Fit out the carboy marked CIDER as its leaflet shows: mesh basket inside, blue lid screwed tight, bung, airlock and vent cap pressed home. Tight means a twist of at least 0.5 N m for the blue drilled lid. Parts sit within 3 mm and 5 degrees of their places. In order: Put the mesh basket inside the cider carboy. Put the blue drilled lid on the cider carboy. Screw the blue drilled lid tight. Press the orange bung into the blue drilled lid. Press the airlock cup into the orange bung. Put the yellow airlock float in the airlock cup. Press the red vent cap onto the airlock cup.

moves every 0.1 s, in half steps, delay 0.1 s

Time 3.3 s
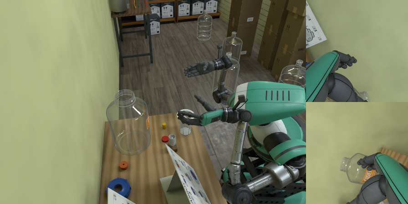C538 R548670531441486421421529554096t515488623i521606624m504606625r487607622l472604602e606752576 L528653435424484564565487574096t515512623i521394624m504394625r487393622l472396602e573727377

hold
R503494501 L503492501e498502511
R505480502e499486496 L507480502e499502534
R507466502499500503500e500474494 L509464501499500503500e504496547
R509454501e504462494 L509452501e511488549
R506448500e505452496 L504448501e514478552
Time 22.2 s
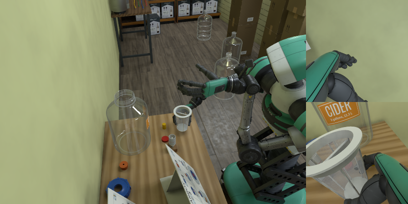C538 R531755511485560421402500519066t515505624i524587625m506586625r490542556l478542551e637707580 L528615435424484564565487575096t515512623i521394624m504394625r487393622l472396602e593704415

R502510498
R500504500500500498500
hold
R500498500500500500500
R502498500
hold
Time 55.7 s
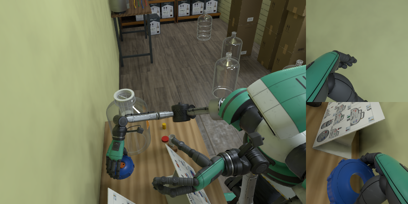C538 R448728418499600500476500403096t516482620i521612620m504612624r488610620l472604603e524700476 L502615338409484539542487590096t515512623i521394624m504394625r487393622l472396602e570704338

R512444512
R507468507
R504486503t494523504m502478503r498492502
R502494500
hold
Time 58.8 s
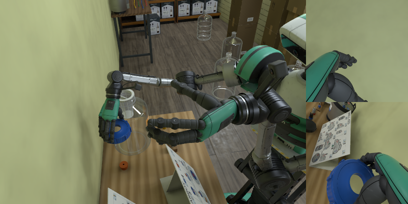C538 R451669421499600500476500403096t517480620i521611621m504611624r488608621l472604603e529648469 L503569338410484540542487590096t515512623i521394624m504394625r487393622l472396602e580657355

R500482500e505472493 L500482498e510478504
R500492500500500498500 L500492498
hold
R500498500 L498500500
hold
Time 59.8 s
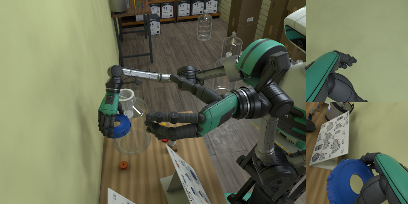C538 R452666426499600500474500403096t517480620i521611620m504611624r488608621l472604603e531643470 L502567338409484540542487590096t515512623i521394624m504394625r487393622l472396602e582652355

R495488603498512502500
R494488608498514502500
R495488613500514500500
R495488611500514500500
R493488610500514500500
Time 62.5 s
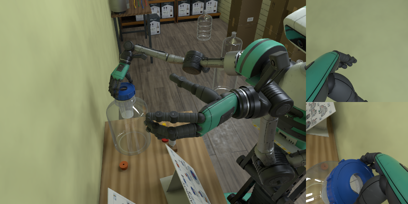C538 R452671493499600499447499415096t516480620i521611620m504611624r488608621l472604603e541638496 L502566338409484540542487590096t515512623i521394624m504394625r487393622l472396602e582652355

R500512498
R500510500
R502512500
R502514500
hold
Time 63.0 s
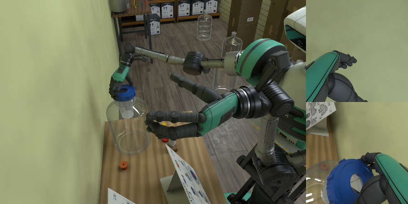C538 R452674493498600498447498415096t516480620i521611620m504611624r488608621l472604603e542639496 L503566338409484540542487590096t515512623i521394624m504394625r487393622l472396602e582652355

R500512500
Rt494523504i504485505r497489503
R500512500
hold
hold
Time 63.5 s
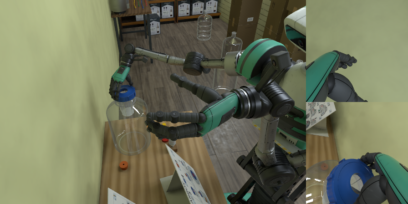C538 R452675493499600498447498415096t516480620i521611621m504611624r488608621l472604603e542639496 L503566338409484540542487590096t515512623i521394624m504394625r487393622l472396602e582652355

R500500500
hold
hold
hold
hold
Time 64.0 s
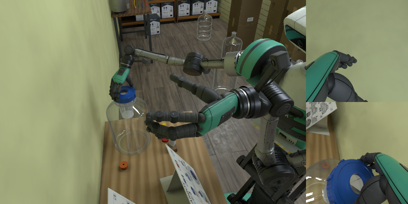C538 R452676493499600499447499415096t516480620i521611621m504611624r488608621l472604603e542640496 L502566338409484540542487590096t515512623i521394624m504394625r487393622l472396602e582652355

hold
R500502500
R502504500
R502506500
R500508500
R500510500
R500510500500500500500
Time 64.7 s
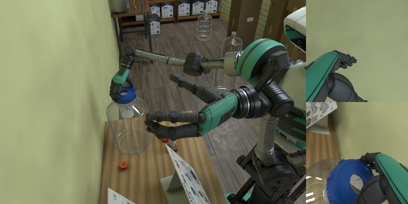C538 R452677493499600499447499415096t516480620i521611621m504611624r488608621l472604603e542640496 L502566338409484540542487590096t515512623i521394624m504394625r487393622l472396602e582652355

hold
R500510502
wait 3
R500512502
R500514502498512500500t496523504r496488503
R500512502498532500500
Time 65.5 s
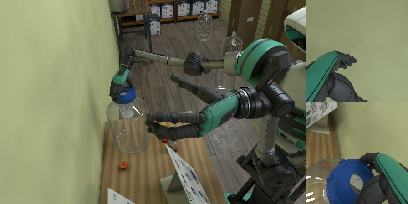C538 R452677493499600500447499415096t516480620i521611621m504611624r488608621l472604603e542640495 L503566338409484540542487590096t515512623i521394624m504394625r487393622l472396602e582652355

R499512504500556498500
R500514502500578498500
R498514502498590500500
R498514500498592500500
R498516500498594498500
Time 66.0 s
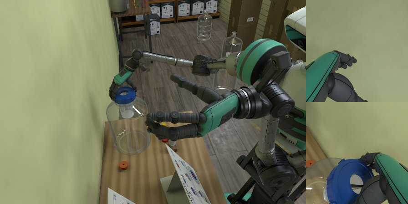C538 R451678493499600501410499456096t516481620i521611621m504611624r488608621l472604603e554648504 L503566338410484540542487590096t515512623i521394624m504394625r487393622l472396602e582652355

R498516500498594498500
R498518500498594498500
R498520502498594498500
R498520502499594496500
R497520504499594496500
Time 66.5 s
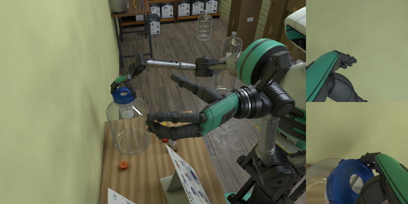C538 R451678493498600501409498540096t516481620i522611621m504611624r488608621l472604603e555651503 L503566338409484539542487590096t515512623i521394624m504394625r487393622l472396602e582652355

R497522504499596496500
R497522504499596494500
R498524502499594494500
R498524502497594493500
R498522502497584493500t500533505i499483504m500486501r500493502
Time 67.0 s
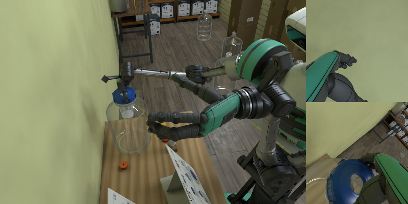C538 R450677494498600502472497596096t517481620i522611621m504611624r488608621l472604603e540650484 L503566337409484539542487590096t515512623i521394624m504394625r487393622l472396602e582652355

R498520500497568495500
R500520500496546497500
Ri501481506m501483503r499492502
Rt498529504i501480506m501482503r499491502
hold
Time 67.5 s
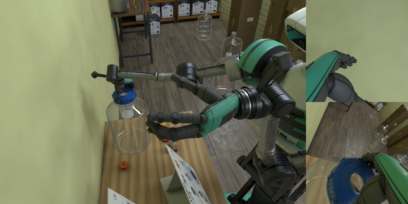C538 R450676494500600502524498597096t518483621i520613619m503614623r489610621l472604603e529639469 L503566337409484539542487590096t515512623i521394624m504394625r487393622l472396602e582652355

Rt496529504i501479506r499492502
R500512502t498514503i501490504m501491502r499496501
R500504500t501500500i500500501m500500501r500500501
R500498500500500500500t500499499i500501499m500501499r500501500l500501500
Rt500498499i500501499m500501499r500501499l500502499
Rt500498499i500501498m500502498r500502498l500503498
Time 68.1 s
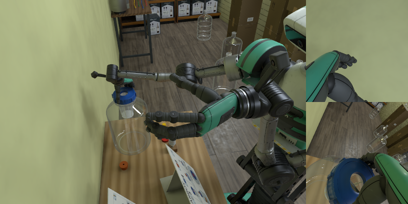C538 R450676494500600502524498597096t519481620i520616619m503615622r489611620l472604603e529639469 L502566338409484540542487590096t515512623i521394624m504394625r487393622l472396602e581652355

Rt500498498i501503498m500503498r500503498
Rt499493495i501509493m500507494r499511492l500510493
Rt499488492i501512490m501509492r499509493l499513489
Rt496491494i501508494m501506494r499508494
Rt497495496i500502499r500505496
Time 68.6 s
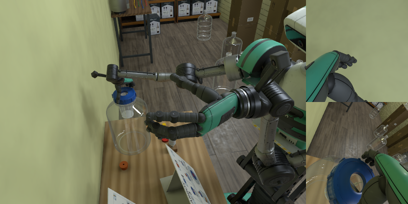C538 R450676494500600502524498597096t518474616i520624612m503622616r488620614l472612597e529639469 L502566338409484540542487590096t515512623i521394624m504394625r487393622l472396602e582652355

Ri500497503
Rr500502498l499504496
R502494500t500497496i500502498m500504496r500505496l498508492
R500482500
R500474500500496500500
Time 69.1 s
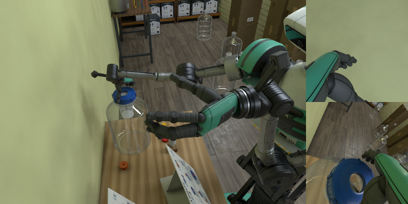C538 R450675494500600502524498597096t515467610i521626611m504626612r488627608l471620590e529639469 L502566338409484540542487590096t515512623i521394624m504394625r487393622l472396602e582652355

R500470500498488500500l500502497
R500476502496474499500l500501499
R500486500498454500500
R500494500500434500500
R500496500500422502500
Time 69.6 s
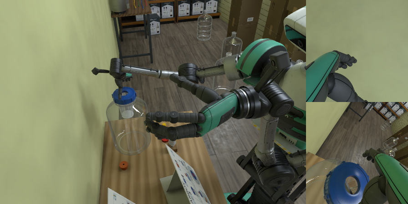C538 R450670493500600501497499600096t515466608i521628609m504629610r488629606l470623586e532642475 L502566338410484540542487590096t515512623i521394624m504394625r487393622l472396602e582652355

R502496498500416502500e549530581
R503494496500414502500
R503494496500414502500
R502496498500416502500
R502496498498414502500
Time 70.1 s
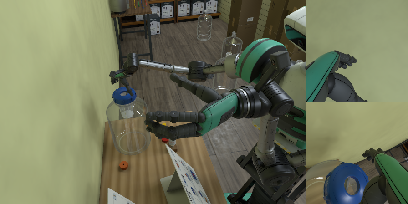C538 R450670492500600501427499568096t515466608i521628609m504629610r488629606l470624585e546650494 L502566338410484540542487590096t515512623i521394624m504394625r487393622l472396602e582652355

R502496498498414502500
R504496501498416502500
R504498503498416502500
R502498502500414502500
R502498502500414502500
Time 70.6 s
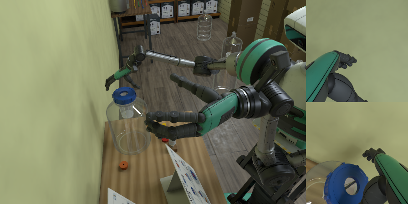C538 R452670492501600501400501495096t515466608i521628609m504629610r488629606l470624585e555648504 L502566338410484540542487590096t515512623i521394624m504394625r487393622l472396602e582652355

R502498502498422502500
R502500502498432502500
R500500502498452502500
R500500500498478502500
hold
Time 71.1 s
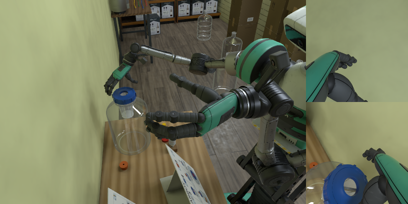C538 R452670492499600500421500439096t515466608i521628609m504629610r488629606l470624585e550644502 L502566338409484540542487590096t515512623i521394624m504394625r487393622l472396602e582652355

R502500500500500500500
hold
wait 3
R500500502
hold
R500500500
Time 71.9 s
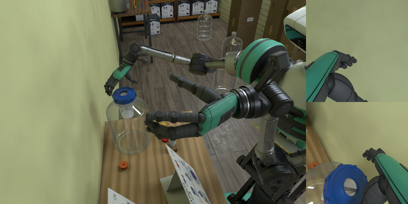C538 R452670493499600500421500439096t515466608i521628609m504629610r488629606l470624585e550644502 L502566338409484540542487590096t515512623i521394624m504394625r487393622l472396602e582652355

hold
hold
R500500500500494500500
R500502500500488500500
R500504500500482500500
R502508500500474500500
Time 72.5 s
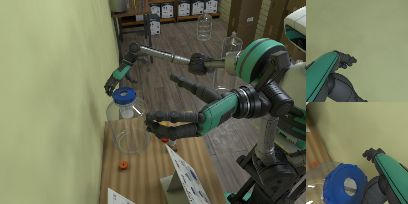C538 R452671493499600500425500434096t515466608i521628609m504629610r488629606l470624585e549643502 L502566338409484540542487590096t515512623i521394624m504394625r487393622l472396602e582652355

R502508502500470500500
R500508502500470500500
R500508500500470500500
R500510500500470500500
R500520500500476500500
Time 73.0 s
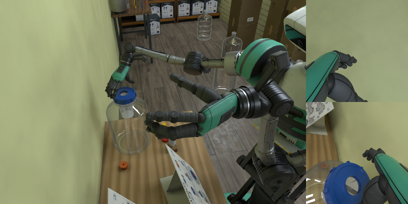C538 R452673493500600500446500416096t515466608i521628609m504629610r488629606l470624585e542639497 L502566338409484539542487590096t515512623i521394624m504394625r487393622l472396602e582652355

R500528500500486500500t500501502i500497503m500497503r500497503l501497503
R502528500502494500500t500502503i500499501m500499501r500496503
R502520500t500508505i500494503m500497501
R500510500t500502502i500498502m500497502
Rt500507504i500495504m500497502
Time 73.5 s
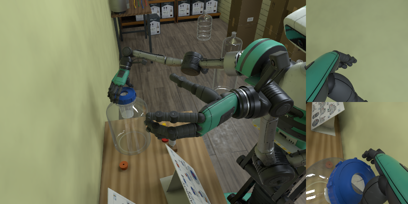C538 R452679493500600500454500411096t515470612i521624611m504626611r488625609l471621588e539637493 L502566338409484540542487590096t515512623i521394624m504394625r487393622l472396602e582652355

Ri500497502r500495504l501496504
Rt500502502m500499501r500494505l501495505
Rt500501501i500499501m500499501
hold
Rt500502501i500499501m500499501r500498501l500499501
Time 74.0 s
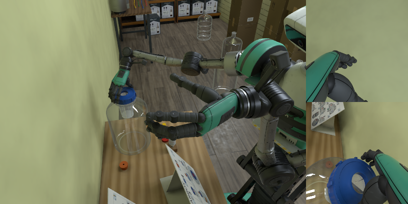C538 R452679493500600500454500411096t516472614i521621614m504623614r488620614l472616593e539637493 L502566338409484540542487590096t515512623i521394624m504394625r487393622l472396602e582652355

Rt499503501i500498501m500498501r500498501l500498502
Rt500504502i500496502m500497502r500497502l500497503
Rt500505503i500496502m500496502r499497502
Rt500506503i500496502m500496502l500498502
Rt500507503i500496502m500497502r500498501
Rt500508503i500496502m500497502r500498501l500499501
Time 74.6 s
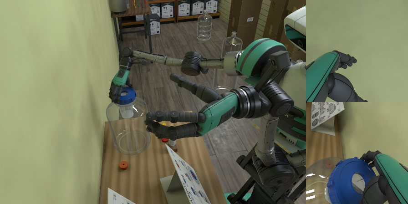C538 R452679493500600500454500411096t515478617i520616617m504619617r487616616l472613596e539638493 L502566338409484540542487590096t515512623i521394624m504394625r487393622l472396602e582652355

Rt500508503i500496502l500498501
Rt500508504i500495503m500497502r500497502l500498502
Rt500509503i500493503m500497501r500498501
Rt500510504i500492504m500496502l500498501
R500500500500500500500t500512504i500491504m500496502r500497501l500498502
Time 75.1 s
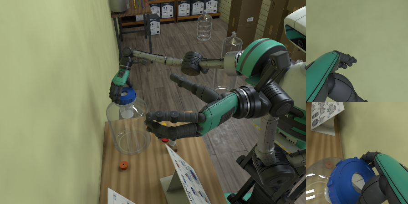C538 R452679493500600500454500411096t515482619i521614618m504614619r487614617l472610598e539637493 L502566338409484540542487590096t515512623i521394624m504394625r487393622l472396602e582652355

Rt500513504i500490504
R500502500t500515504m500496501l500499501
Rt500517505i499488505m500495502l500498501
R500508500t500519505r501497501l500498501
R500512500500504500500t500519505i499487505
R500512500500522498500t500521505r501496501
R498512500503544496500t501522505i499486504m500495501
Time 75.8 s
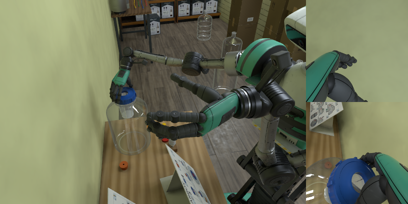C538 R452679493499600499452499412096t515482619i521614620m504613621r487614618l472606601e540638493 L503566338410484540542487590096t515512623i521394624m504394625r487393622l472396602e582652355

R498512500503568496500
R498512500500588498500t501524505i499484505m500494502
R496512497500596498500
R496514497501596496500t499525505i499483506m500492502
R494516497501596496500t499526505i498482506r500495502
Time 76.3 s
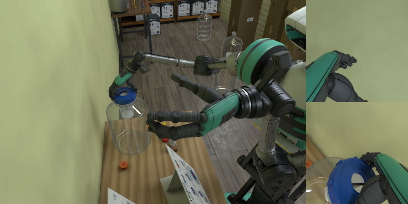C538 R452680493499600500406499466096t516484620i521614619m504613621r488614617l472606601e555648504 L503566338410484540542487590096t515512623i521394624m504394625r487393622l472396602e582652355

R494516497499598496500
R496518499499598496500t499528505i498480506m500491502
R496520501499598496500t499530505m501491502r501494502
R496522501499598494500
R493522503499598492500
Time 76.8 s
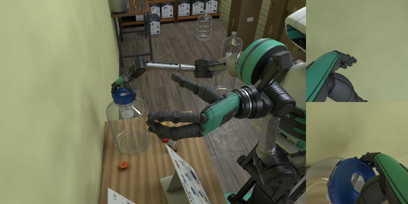C538 R451679493498600500415498552096t516484620i521614619m504613621r487614617l472606601e555651503 L503566338409484539542487590096t515512623i521394624m504394625r487393622l472396602e582652355

R495522503499598492500
R495524503497598491500
R497524504497598493500t500532505i499480506m500491502r501496501
R498524502497596493500
R498522500495580493500
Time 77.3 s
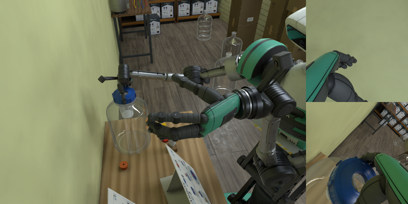C538 R450678494498600502488498599096t515484620i521615619m504614621r487615617l472606601e538650482 L503566337409484539542487590096t515512623i521394624m504394625r487393622l472396602e582652355

R500520500495558493500
R500520500495532495500t501531504m500490502r501496501
hold
hold
hold
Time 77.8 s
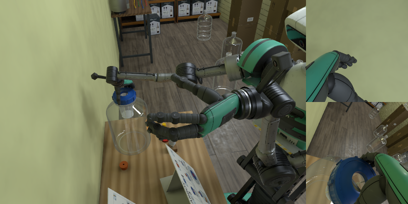C538 R450678494500600503524497597096t516485621i521615619m504614620r487615616l472606601e529638468 L503566337409484539542487590096t515512623i521394624m504394625r487393622l472396602e582652355

R500508502498500500500t500523504i499484506m500492502r501497501
R500502500500502500500t499507502i500494503m500497501r500499500
R500500500t499499500i499500500m500501500r500501500
R500500500498500500500t499498499i500500499m500501499r500501499l500502499
Rt500499499i500501499m500502499r500502498l500503498
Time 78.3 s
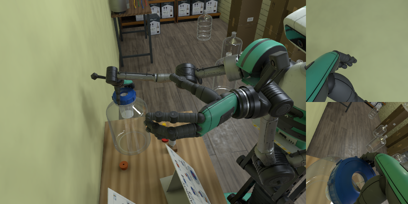C538 R450678493500600503525497597096t516483620i521617618m504616620r487616616l472606601e529639468 L502566338409484540542487590096t515512623i521394624m504394625r487393622l472396602e582652355

Rt500499499i500502499m500502498r500503498l500503498
Rt500496498i500505496m500506496r500506496l500507495
Rt500487492i500508493m500508493r501509494l499511490
Rt501488493i500505496m500506496r501506496l499510491
Rt500492494i500502498r501502498
